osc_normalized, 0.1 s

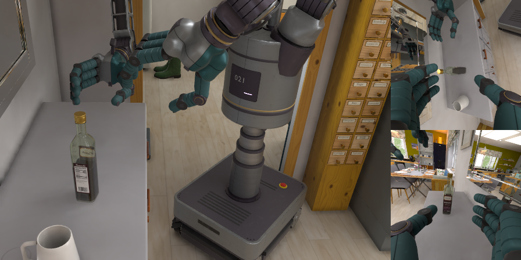R 816 -190 1076, 84 51 -16, 53 -84 13, 105, tips 0 -70 232, 37 64 235, 0 64 235, -37 64 235. L 890 152 1239, 7 -66 -75, -47 64 -61, 106, tips 0 70 232, 37 -64 235, 0 -64 235, -37 -64 235. Camera 1552 772 1649, -70 -51 -51, -62 78 7

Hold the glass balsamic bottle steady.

[0.068, 0.077, -0.072, 0.020, 0.022, -0.005, 0.02, 0.000, -0.012, 0.000, 0.000, 0.028, 0.000, 0.000, 0.028, 0.000, 0.000, 0.028, 0.000, 0.104, -0.130, -0.037, 0.092, -0.091, -0.102, 0.02, 0.000, 0.012, 0.000, 0.000, -0.029, 0.000, 0.000, -0.029, 0.000, 0.000, -0.029, 0.000]
